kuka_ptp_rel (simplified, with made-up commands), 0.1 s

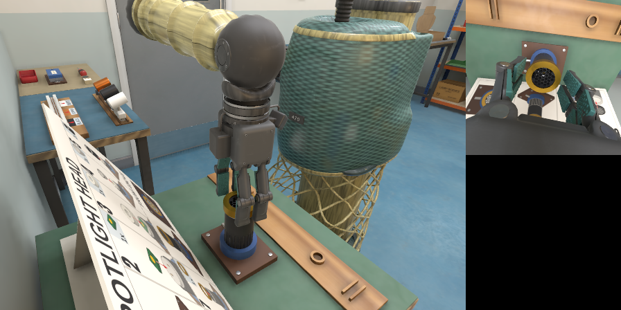R joints 110 4 85 89 110 88 -81, 655 247 122, 1 0 -100, 27 96 0, 68. Torso joints 457. Camera 904 517 420, -56 -66 -51, -77 63 3

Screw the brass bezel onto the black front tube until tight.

PTP_REL {A1 -0.10, A2 0.15, A3 0.13, A4 0.20, A5 -0.10, A6 -0.19, A7 -0.71}
